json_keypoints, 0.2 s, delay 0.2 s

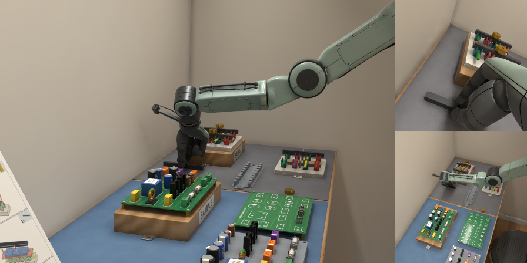R 780 -56 870, 21 -3 -98, -13 -99 0, 0, tips 19 41 148, 22 68 150, 8 52 86, -13 48 76. Base. Camera 249 1483 1320, 30 -93 -21, -95 -31 2
{"arm": {"points": [755.3, -52.4, 987.5, 781.5, -45.8, 870.1, 778.9, -65.6, 870.1], "thumb": [19.4, 41.2, 148.1], "index": [21.7, 67.9, 149.9], "middle": [8.2, 51.6, 86.3], "ring": [-13.3, 48.4, 76.4]}, "base": [0.0, 0.0, 0.000]}

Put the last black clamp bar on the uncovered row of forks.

{"arm": {"points": [743.8, -55.2, 1032.2, 770.1, -48.5, 914.9, 767.7, -68.4, 914.9], "thumb": [20.3, 47.2, 147.1], "index": [22.7, 62.9, 148.9], "middle": [8.2, 52.0, 79.9], "ring": [-13.2, 49.4, 71.2]}, "base": [-0.2, 0.0, 0.000]}
